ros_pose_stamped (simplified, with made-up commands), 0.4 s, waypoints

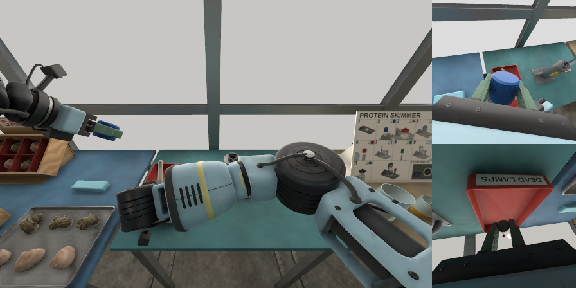R 493 199 89, 64 21 -74, -30 95 1, 23. L 539 302 301, 64 -27 -72, -39 -92 0, 49. Base. Head 2 36. Camera 209 3 504, 81 2 -59, 3 -100 0
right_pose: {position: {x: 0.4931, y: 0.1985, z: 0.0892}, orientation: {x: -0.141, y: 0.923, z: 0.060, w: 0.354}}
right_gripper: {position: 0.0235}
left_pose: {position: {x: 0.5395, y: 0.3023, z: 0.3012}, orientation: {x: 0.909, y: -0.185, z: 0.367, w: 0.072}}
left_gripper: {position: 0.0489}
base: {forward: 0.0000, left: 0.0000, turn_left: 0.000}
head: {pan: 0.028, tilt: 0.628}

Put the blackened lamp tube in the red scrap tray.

right_pose: {position: {x: 0.4931, y: 0.1981, z: 0.0379}, orientation: {x: -0.140, y: 0.922, z: 0.061, w: 0.355}}
right_gripper: {position: 0.0000}
left_pose: {position: {x: 0.5396, y: 0.3021, z: 0.3012}, orientation: {x: 0.909, y: -0.185, z: 0.367, w: 0.072}}
left_gripper: {position: 0.0391}
